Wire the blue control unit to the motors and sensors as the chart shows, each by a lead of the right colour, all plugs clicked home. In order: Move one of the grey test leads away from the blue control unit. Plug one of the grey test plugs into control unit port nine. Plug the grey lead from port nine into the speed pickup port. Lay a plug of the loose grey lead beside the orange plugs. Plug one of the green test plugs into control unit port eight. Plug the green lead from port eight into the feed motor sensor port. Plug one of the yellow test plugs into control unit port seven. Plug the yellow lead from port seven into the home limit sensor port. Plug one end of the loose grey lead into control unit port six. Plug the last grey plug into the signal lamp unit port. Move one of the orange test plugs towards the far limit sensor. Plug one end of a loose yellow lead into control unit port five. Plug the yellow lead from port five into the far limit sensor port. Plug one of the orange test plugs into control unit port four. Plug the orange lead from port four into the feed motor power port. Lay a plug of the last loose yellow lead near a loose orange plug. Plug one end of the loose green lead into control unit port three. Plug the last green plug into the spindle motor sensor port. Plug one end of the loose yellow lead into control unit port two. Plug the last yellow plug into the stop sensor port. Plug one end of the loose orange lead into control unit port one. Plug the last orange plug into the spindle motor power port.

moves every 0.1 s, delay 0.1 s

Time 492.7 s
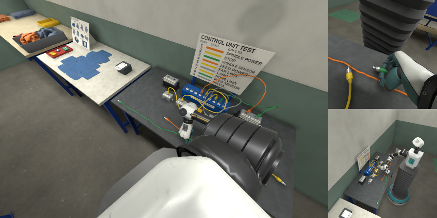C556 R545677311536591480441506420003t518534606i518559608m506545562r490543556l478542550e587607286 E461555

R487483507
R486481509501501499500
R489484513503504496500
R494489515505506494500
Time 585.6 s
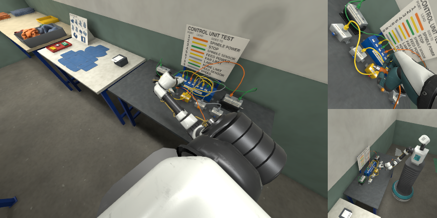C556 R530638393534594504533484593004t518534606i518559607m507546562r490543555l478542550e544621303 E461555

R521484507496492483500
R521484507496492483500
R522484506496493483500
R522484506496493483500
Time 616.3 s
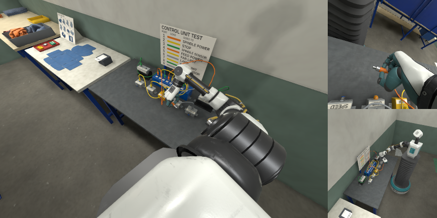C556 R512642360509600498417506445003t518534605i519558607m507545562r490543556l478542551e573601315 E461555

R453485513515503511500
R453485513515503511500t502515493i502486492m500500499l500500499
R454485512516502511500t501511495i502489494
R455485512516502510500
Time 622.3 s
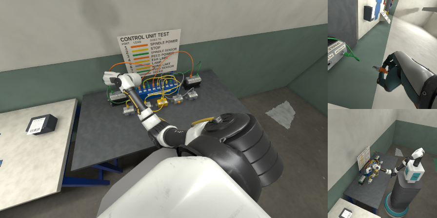C556 R419613393459534584409491459003t519534606i519559607m506546562r490543556l478542551e499617298 E461555

B525523470
R502497498501500500500 B522520474
R501498499 B517516480
B512512485
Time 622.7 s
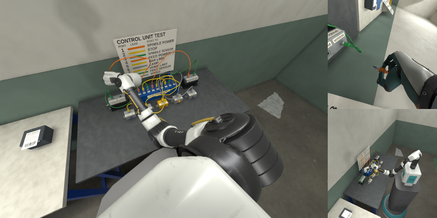C556 R419613393459534585409491459003t519534606i519559607m506546562r490543556l478542551e499617298 E461555

B508507491
B503503496
hold
hold
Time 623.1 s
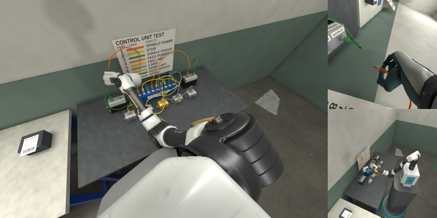C556 R419613393459534585409492459003t519534606i519559607m506546562r490543556l478542551e500617297 E461555

hold
hold
hold
hold
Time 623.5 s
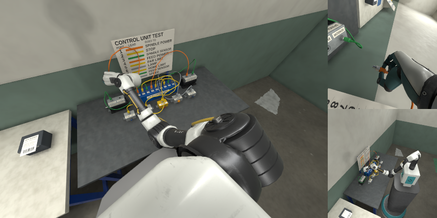C556 R418613393459534585409491459003t519534606i519559607m506546562r490543556l478542551e498616298 E461555

hold
hold
hold
hold
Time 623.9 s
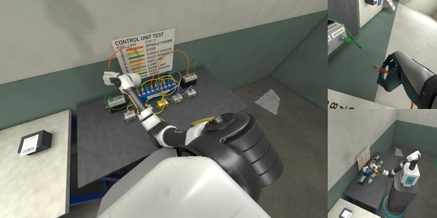C556 R418613393459534585409491459003t519534606i519559607m506546562r490543556l478542551e499617297 E461555

R500506494
R500515490500499500500
R501527490
R501536494
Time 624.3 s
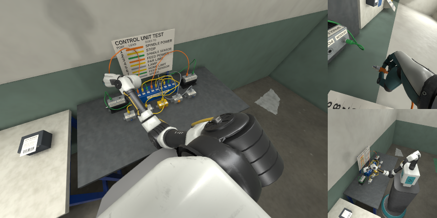C556 R418616391458534584409492459003t519534606i519559607m506546562r490543556l478542551e499618296 E461555

R501542497
R500543498
R500538498
R500532498
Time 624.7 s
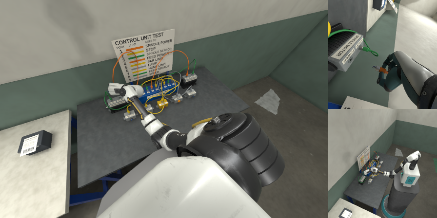C556 R418635390458534584409491458003t519534606i519559607m506546562r490543556l478542551e503620293 E461555

R500523498
R500515498
R500507499
hold
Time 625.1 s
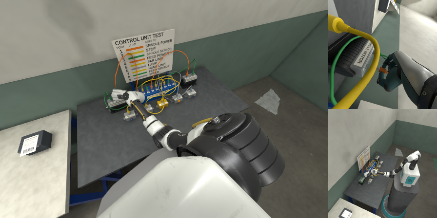C556 R418644390458534584409491458003t519534606i519559607m506546562r490543556l478542551e504621294 E461555

hold
hold
hold
hold
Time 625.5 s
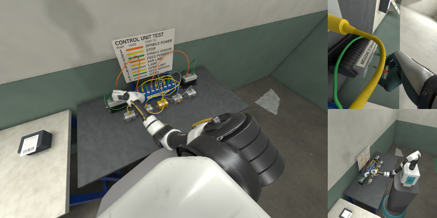C556 R418645390458534584410491458003t519534606i519559607m506546562r490543556l478542551e504621294 E461555

hold
hold
hold
R499501498500500497500
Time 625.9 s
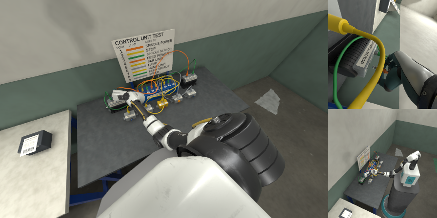C556 R418645390458534584410491458003t519534606i519559607m506546562r490543556l478542551e504621294 E461555

R499504498501500495500
R499505498501500495500
R499505498501501497500t500510495
R499504498
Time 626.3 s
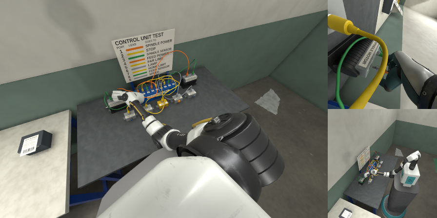C556 R418647390460535585409497458003t519534606i519559607m506546562r490543556l478542551e502620294 E461555

R500503498
R500503499
R500503499
Rt501511495i502488493
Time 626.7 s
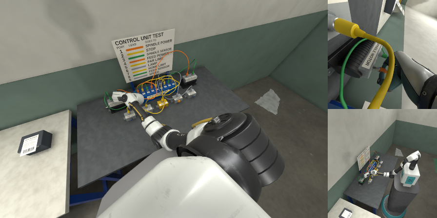C556 R418649390461535585409497459003t518534606i519559607m506546562r490543556l478542551e502620294 E461555

Rt502514493i503486491
Rt502516492i504484490
Rt502518490i504482488
Rt503521487i505480485
R501502498500499503500t503522487i505479485
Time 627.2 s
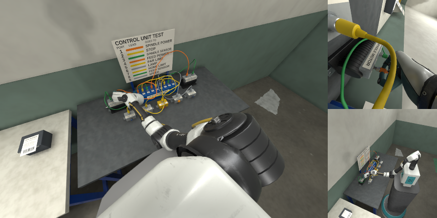C556 R418649390461535585409497459003t517534606i518558607m506546562r490543556l478542551e502620294 E461555

R501504498499499506500
R501506499498499505500
R501509499498500503500
R501510499499500503500
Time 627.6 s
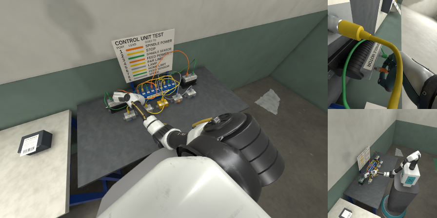C556 R418650390458534584410491458003t516535605i518558607m506546562r490543556l478542551e504620296 E461555

R501513498499500502500
R501516498498500501500
R502518499498500501500
R503518499t507522486i505478485
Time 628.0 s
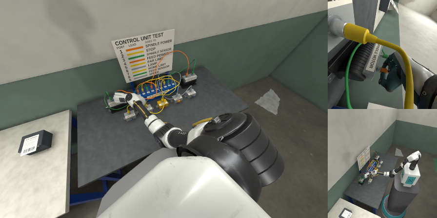C555 R417651391457532584410487459002t514535605i518559607m506546562r490543556l478542551e504620298 E461555

R502513499
R501509498
R501506497500499497500
R501503497501499496500
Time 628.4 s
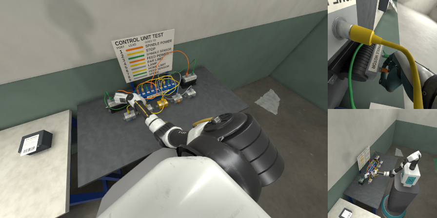C556 R418652391457533584410485459002t514536605i518559607m506546562r490543556l478542551e505620298 E461555

R500500497502499495500
R500498497502500496500
R500498497
R500498497501500499500
